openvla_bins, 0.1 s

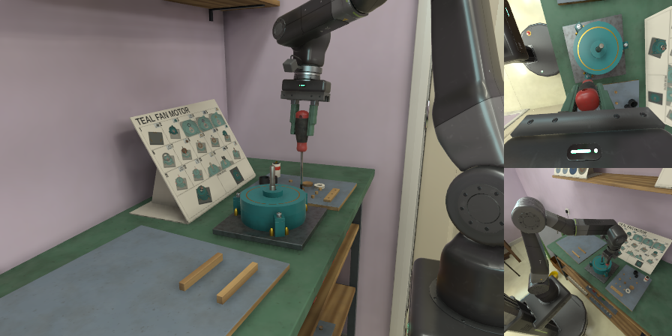R 124 -93 943, -7 99 14, -86 -13 49, 33. Base. Camera 403, -3 -96 -28

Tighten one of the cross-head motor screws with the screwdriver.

128 129 128 128 138 131 53 128 128 128
